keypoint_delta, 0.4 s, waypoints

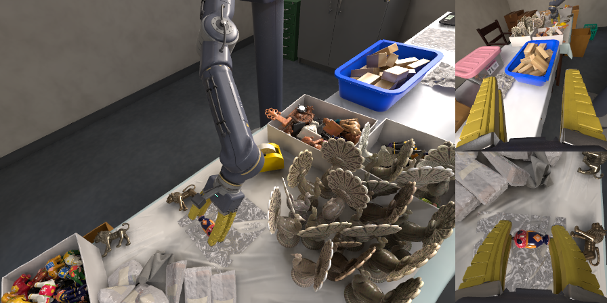R -154 588 290, -53 78 -32, -62 -9 78, 71. L 708 364 1154, -43 31 -85, -88 9 47, 110. Camera 613, -11 71 69, 99 15 0

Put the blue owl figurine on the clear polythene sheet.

R500500500511501487490498513 L500500500496500502504500498
